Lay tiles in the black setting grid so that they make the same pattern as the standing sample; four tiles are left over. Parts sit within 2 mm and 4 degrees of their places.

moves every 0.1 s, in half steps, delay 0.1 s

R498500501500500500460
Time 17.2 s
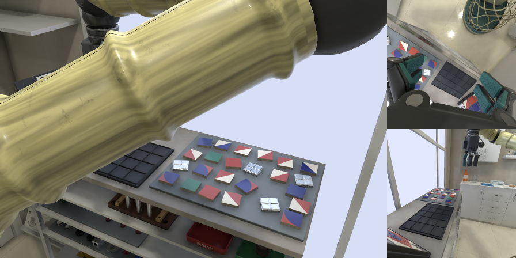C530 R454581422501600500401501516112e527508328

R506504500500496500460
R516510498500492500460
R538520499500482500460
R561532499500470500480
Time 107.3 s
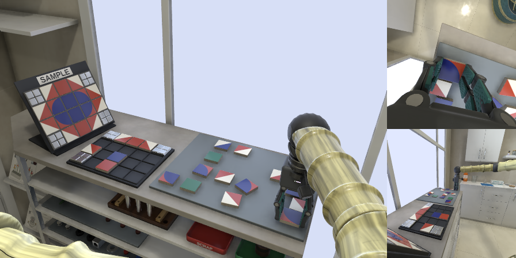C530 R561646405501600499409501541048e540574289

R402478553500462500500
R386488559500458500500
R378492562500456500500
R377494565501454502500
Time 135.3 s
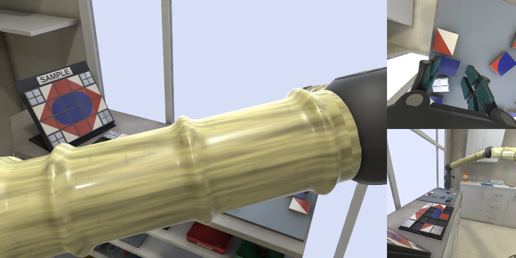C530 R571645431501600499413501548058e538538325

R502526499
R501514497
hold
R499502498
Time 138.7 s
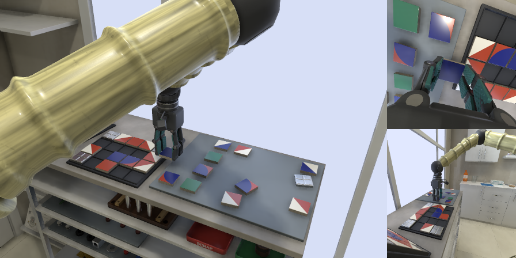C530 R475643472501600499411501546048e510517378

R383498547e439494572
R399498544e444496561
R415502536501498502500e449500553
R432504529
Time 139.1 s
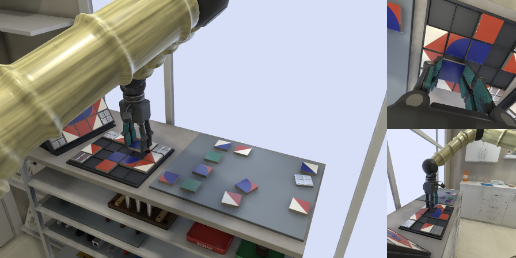C530 R452643481501600499411502545048e496516393

R444504523
R464506513
R483508506
R494506502
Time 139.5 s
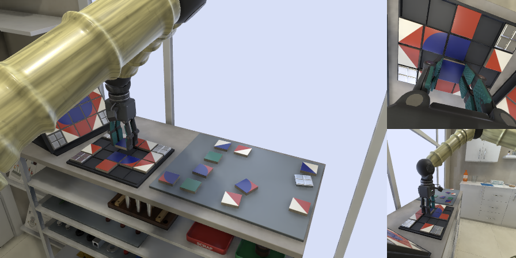C530 R443645485501600499411501545048e490517398

hold
hold
hold
hold
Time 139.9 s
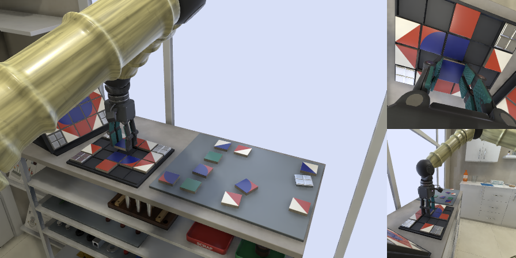C530 R443645485501600499411501545048e490517399

hold
R504500500
R506500500
R506500500
hold
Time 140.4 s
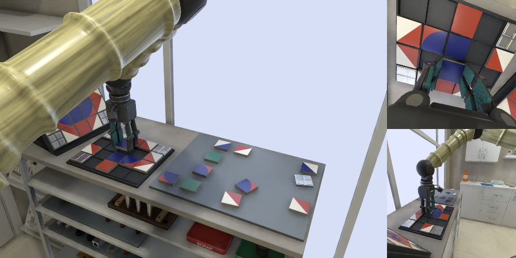C530 R444645485501600499411501545048e491517398

hold
R497500499
R499508498
R500516500e505514502
R500520500
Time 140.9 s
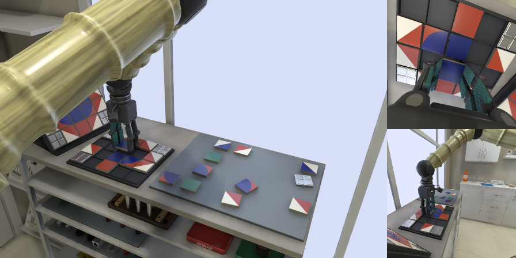C530 R445647484501600499411501545048e491519399

R500518500
R497510499
R497504499
hold
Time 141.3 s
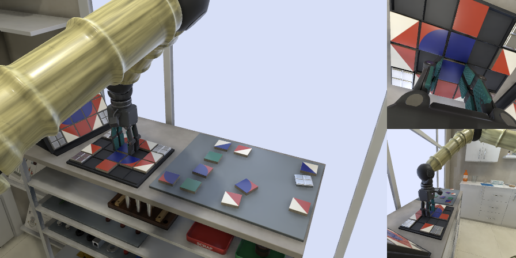C530 R444650485501600500411501545048e491520400

hold
R500500500
hold
hold
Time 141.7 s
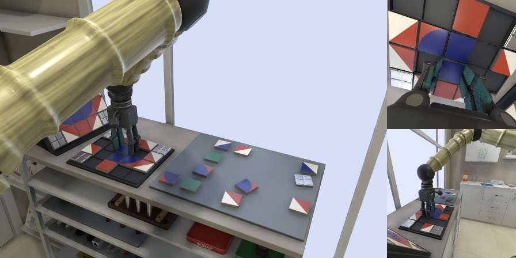C530 R445650485501600499411501545048e491520400

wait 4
R497500499500500500510
hold
hold
hold
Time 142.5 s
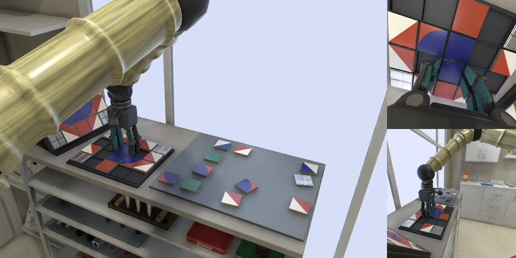C530 R444650484501600499411501545058e491520400

R500492500
R500480500
R518468491
R547460478500502500500e537480456
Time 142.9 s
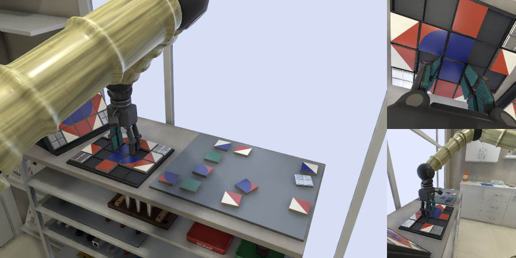C530 R445647484501600500411501545058e492518397

R579466465e556486439
R602482454500502500500e565494429
R613494448500504500500e570504423
R615498447500504500500e568508419
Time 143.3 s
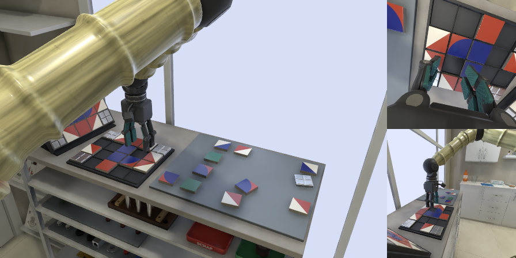C530 R464642476501600500411501546058e506516382

R615498447500504500500e561510422
R615500447e555512424
R606502452499502498500e548514429
R595502456499504498500e540514436
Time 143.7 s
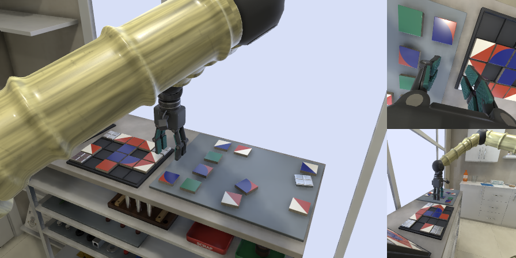C530 R489642464500600500413500548058e519519365

R579502465e532514448
R562504473e524514461
R542506480e514510475
R524508489e507508491
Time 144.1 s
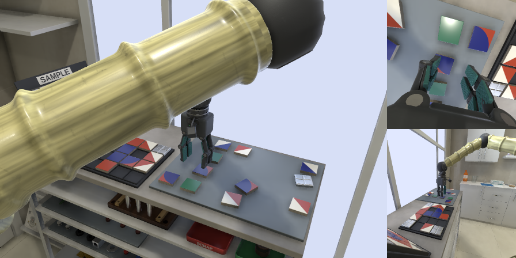C530 R506643457500600500413500550058e525522355

R511508494
hold
hold
hold
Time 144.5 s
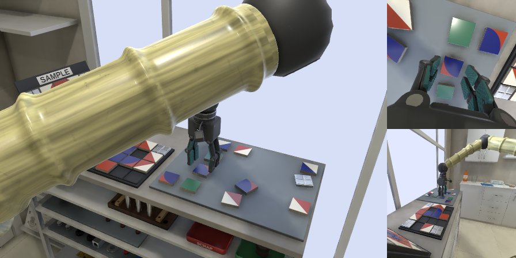C530 R508644456501600500413501550058e525523354

hold
hold
R498498501
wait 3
R498510501500502500500
R498524501
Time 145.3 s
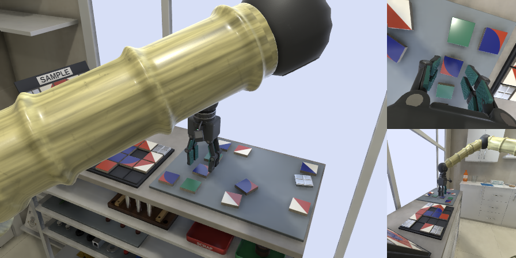C530 R508644456501600500413501550058e525523355

R500526500
R500518500
R499508498
hold
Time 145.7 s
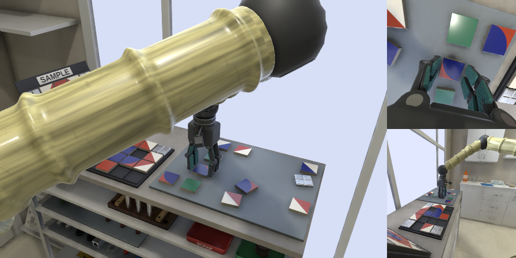C530 R508649456501600500414501551058e525524357

hold
R498500501500500500485
hold
hold
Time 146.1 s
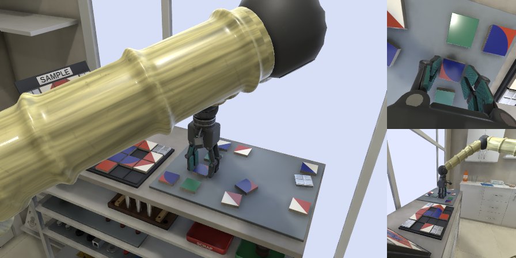C530 R508649456501600500414501551053e525524357

hold
hold
R498498501500500500493
R498498501500500500504
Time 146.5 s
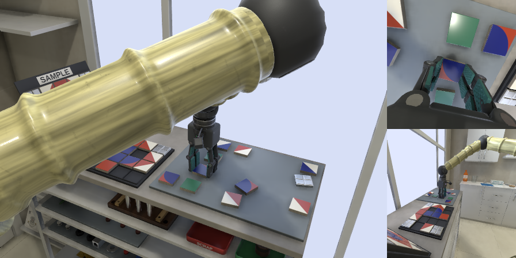C530 R508649456501600500414501551048e525524357

hold
R499498498
hold
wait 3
R496486501
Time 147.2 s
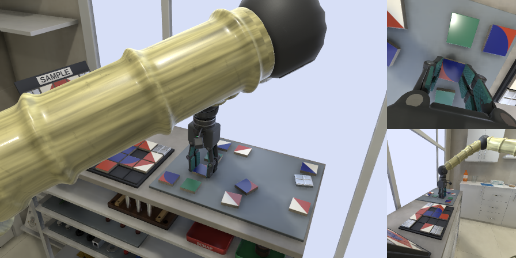C530 R508649456501600500414501551048e525524357

R491472503e499492496
R463466516e489484510
R430470530499498498500e475480537
R401480543499496498500
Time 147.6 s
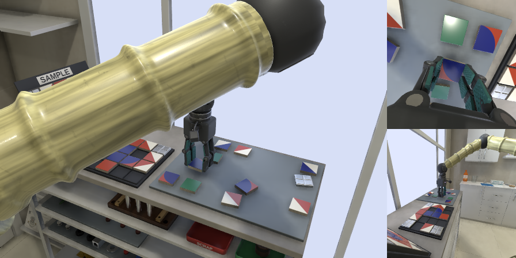C530 R500643460501600500413501550048e522521360

R385490551500496500500
R381496553500496500500e446486580
R385498551501496502500e447494575
R397500544501496502500e448496568
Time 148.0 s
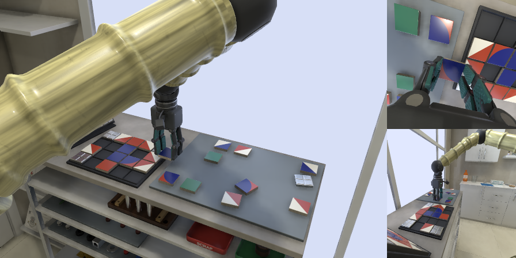C530 R475642471501600499412502547048e510517377

R410500540501496502500e453496558
R426502532e462500546
R445504525501498502500e469502537
R465508515e479504525
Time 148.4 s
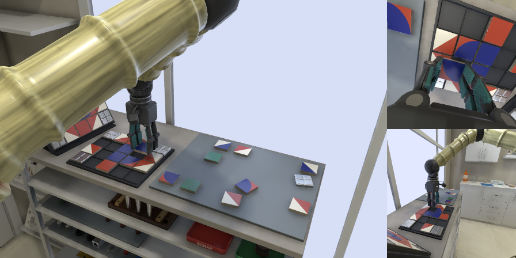C530 R459643478501600499411501545048e501517388

R482510509e490506514
Re498504505
hold
hold
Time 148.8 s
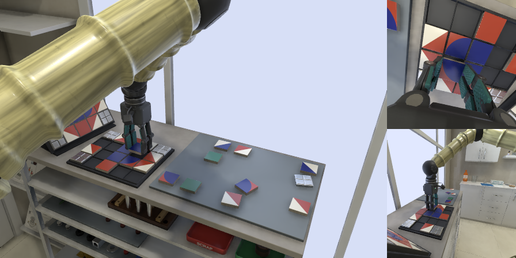C530 R456645479500600499411500545048e499517390

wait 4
R499500498
hold
hold
R500498500
hold
R500502500
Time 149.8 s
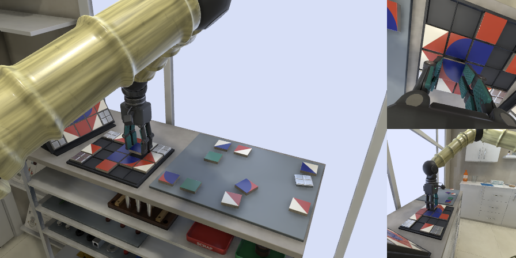C530 R456645479500600499411500545048e499517390

R497510499499498498500
R497516499
R498516501
R498510501
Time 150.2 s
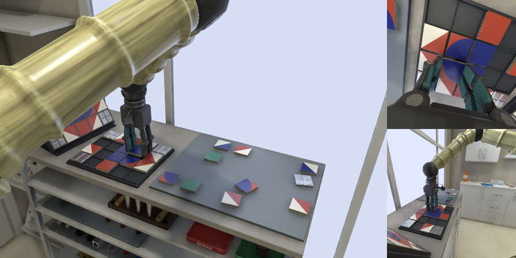C530 R456648479501600499410501545048e498518392

R499506498502500499500
hold
R498500501
hold
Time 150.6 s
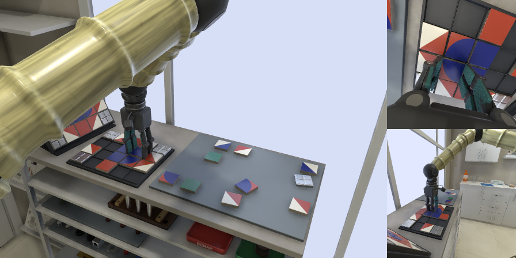C530 R456649479501600500410501545048e498518392

hold
hold
R499500498500500500510
hold
hold
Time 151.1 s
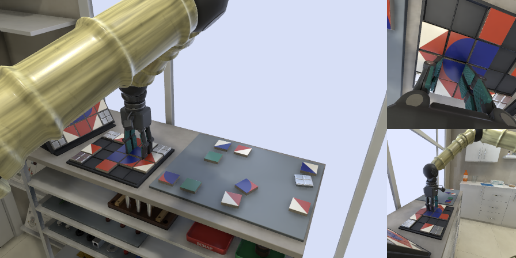C530 R456649479501600500410501544054e498518392

hold
R498494501
R498488501e506502493
R498488501501500502462e506502493
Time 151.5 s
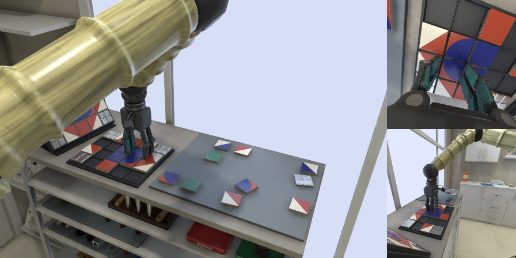C530 R456648479501600500410501544058e499518391

Re503500497
hold
hold
hold
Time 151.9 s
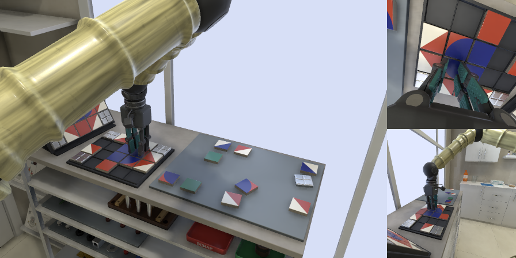C530 R456647479500600500410500544020e499518391

hold
R500502500
R498510501
R498512501
R500506500
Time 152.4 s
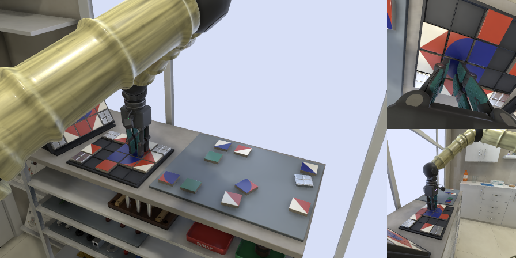C530 R456649479500600500410500544020e499519392

R500502500
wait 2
R502488499
R508474497500500500537
R536464489500498500500e526490467
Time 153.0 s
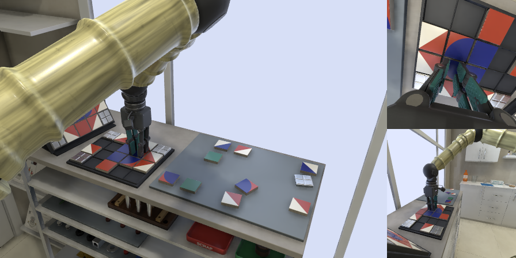C530 R457647479500600500410500544020e499518390

R569466479500494500500e546498447
R602478471500492500500e557506434
R620492466500492500500e560514431
R624498465500492500500e559520429
